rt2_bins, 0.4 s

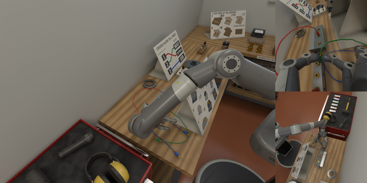R 571 322 106, 40 -72 -57, -91 -21 -36, 5, tips 0 -18 158, 30 109 169, 0 11 160, -30 109 169. Camera 156 743 783, 61 -44 -66, -61 -79 -4

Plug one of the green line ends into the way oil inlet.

0 162 95 135 32 139 210 255 128 129 127 128 126 129 128 126 126 128 128 129
